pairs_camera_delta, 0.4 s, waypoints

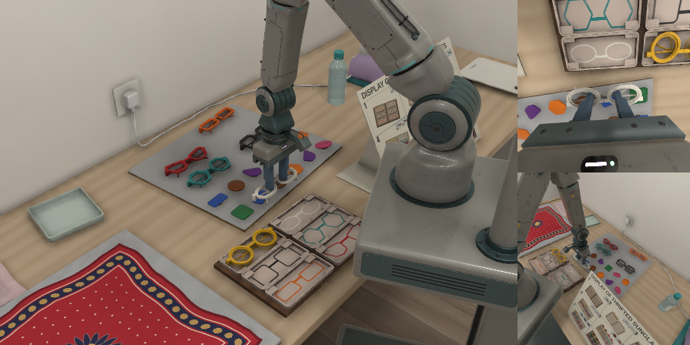R 42 19 1427, 3 81 59, -67 45 -59, 39. Base. Camera 1719, -2 -81 -59

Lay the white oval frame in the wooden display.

position x=+0 y=+0 z=+0 grip=-3 | base forward=-43 left=-1 turn_left=+3.6
